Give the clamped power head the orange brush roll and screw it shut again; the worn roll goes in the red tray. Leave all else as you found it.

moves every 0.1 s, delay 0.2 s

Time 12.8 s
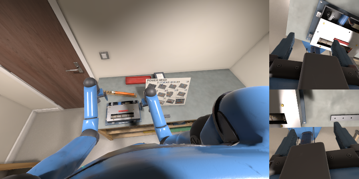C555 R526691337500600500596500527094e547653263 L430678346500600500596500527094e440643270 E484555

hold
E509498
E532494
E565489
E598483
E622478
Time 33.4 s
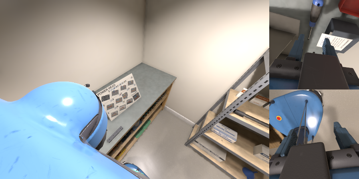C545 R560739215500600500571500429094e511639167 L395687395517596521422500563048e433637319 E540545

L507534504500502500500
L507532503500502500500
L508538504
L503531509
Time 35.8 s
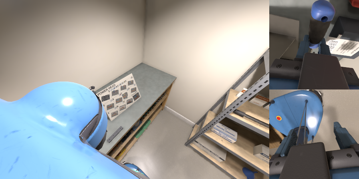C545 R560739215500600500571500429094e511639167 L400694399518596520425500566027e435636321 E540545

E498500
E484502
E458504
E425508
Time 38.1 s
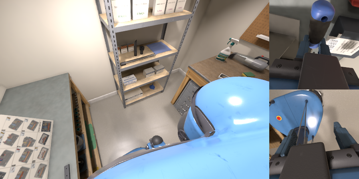C552 R537736281500600500593500538094e563636217 L305691206488596525410500457027e390633206 E473552

R501474500e500478498 L500474500e500480500
R501478500e500480499 L501478500e500480500
R500481500e500480501 L501480500e500480500
R500480500e500480501 L500479500e500480500
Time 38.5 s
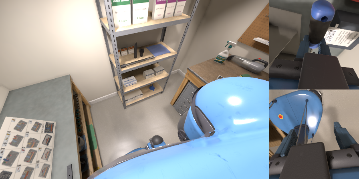C552 R537735281500600500593500537094e563635216 L305690206488596525410500457027e390633206 E473552

R500481500e500480500 L500480500e500480500
R500484500e499481502 L500484500e500480500
R500491500e499487503 L500491500e500485500
hold
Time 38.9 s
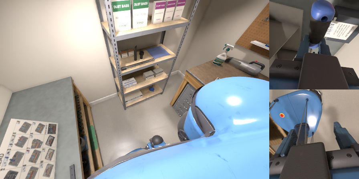C552 R537735280500600500593500537094e563635216 L305690206488596525410500457027e390633206 E473552

hold
hold
hold
hold
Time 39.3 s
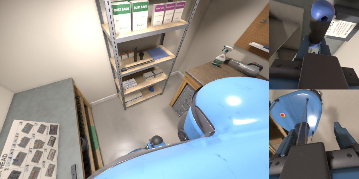C552 R537736280500600500593500537094e563637217 L305691206488596525410500457027e390634206 E473552

B498500503
B494499511
B488498522
B482498533
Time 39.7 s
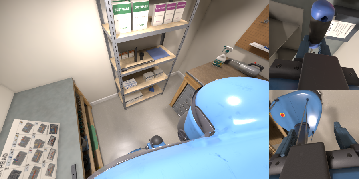C552 R537736280500600500593500538094e563637216 L305692205489596525410500457027e390634206 E473552

L502498497 B477497543
B473496552
B468495559
R501500500 B465495566
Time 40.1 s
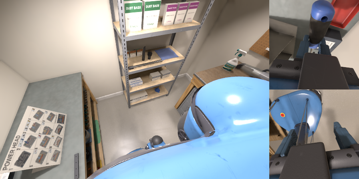C552 R537736280500600500593500537094e563637217 L305692206489596525410500457027e390634206 E473552

B462494572
B461493576
B460492577
B460493577
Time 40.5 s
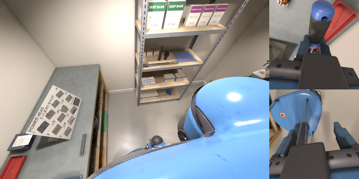C552 R537736280500600500593500538094e563637217 L305692206489596525410500457027e391634206 E473552

B460493575
B462494573
B464494568
B468495561
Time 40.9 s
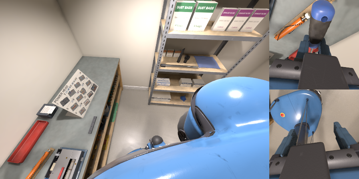C552 R537736281500600500593500537094e563637217 L305691206489596525410500457027e390634207 E473552

B472496553
B477497545
B481497536
B487498525
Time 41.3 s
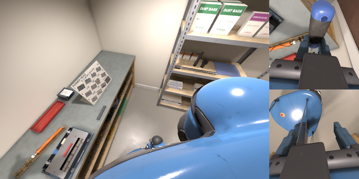C552 R537736281500600500593500537094e562637218 L305691206488596525410500457027e390634207 E473552

B493499513
B497501506
B497505510
B494509520
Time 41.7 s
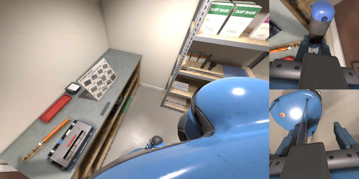C552 R537736281500600500593500538094e562637217 L304691206488596525410500457027e389634207 E473552

B490514532
B485518543
B482522552
B479525560
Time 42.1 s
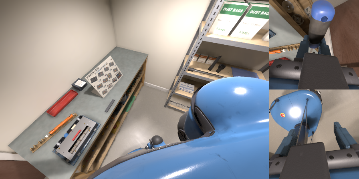C552 R537737280500600499593500537094e562637215 L305691205488596524410500457027e390634205 E473552

B477527567
B475529572
B475530576
B474531577
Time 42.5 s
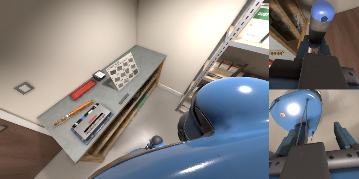C552 R537736280500600500593500537094e563637216 L305691205489596525410500457027e390634206 E473552

B474531576
B475530573
B476528570
B478526564
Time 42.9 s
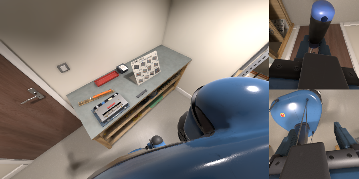C552 R537736281500600500593500537094e563637217 L305692206489596525410500457027e391634207 E473552

B481523556
B485519547
B488515537
B492510526
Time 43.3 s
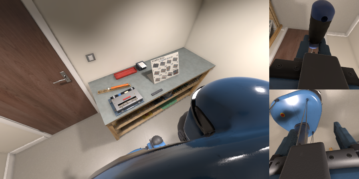C552 R537736281500600500593500537094e563637218 L305692206489596525410501457027e390634207 E473552

B496506514
hold
hold
hold
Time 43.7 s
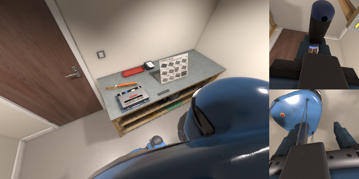C552 R537736281500600500593500537094e563637217 L305692206489596525410500457027e390634207 E473552

hold
hold
hold
R487495519501502503460 L498500522500513503500
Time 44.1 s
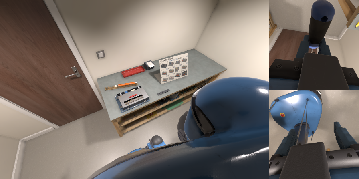C552 R537736280500600500593500537094e562637216 L305691206488596525410500457027e390634206 E473552

R473491538502505507460 L497499545500525506500
R468488546501505508460 L498499555499529507500
R469486546501505508500 L500499555499530508500
R469483545502505508468 L503500553500530508500
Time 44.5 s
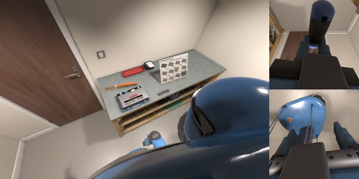C552 R528733294492600502594507533084e560642225 L304691221490596528401493486027e389634213 E473552

R470480542502504508500 L505499551501529507500
R471478540501503509500 L506499550501529508500
R471476540501503509500 L508499550501529508500
R471474540502502508500 L511499551501529508500
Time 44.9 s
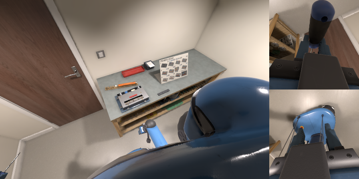C552 R514725312480598505595518527052e554649237 L305691244492594532407481531027e390635221 E473552

R471472539502502508500 L513499552502529508500
R472470538501501509500 L515499552502529508500
R473468536501501509500 L517499550502529508500
R475466534501500508500 L519499549502529509500
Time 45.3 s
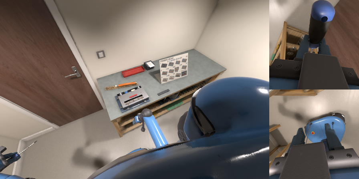C552 R501712329468594508592529525052e549653250 L311691267496593537432470567027e392635229 E473552

R475464533502500508500 L520499548502529509500
R476462532502500508500 L523498547503529509500
R477460530502499508500 L525498547503529509500
R478458529502498508500 L527499546503529509500
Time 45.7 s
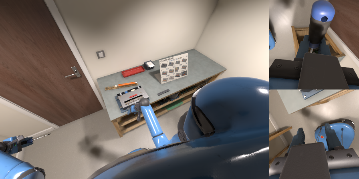C552 R490697344457590510588540525052e544654264 L320691289500592540473461588027e395636237 E473552

R479457528501497508500 L528498545504528509500
R480456526502497508500 L531498544504528509500
R481454524502497507500 L533498542504529509500
R482453521502497507500 L534499540504529509500
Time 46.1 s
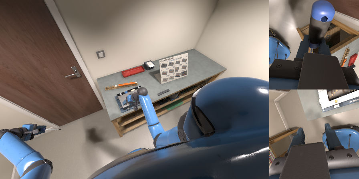C552 R481678357446584511582549530052e538653279 L332691309506590543519456588027e399636244 E473552

R484455518502497506500 L536499539505528509500
R491472510502498504500 L538498538506528509500
R497490503 L539498537506528509500
L541498535506528509500
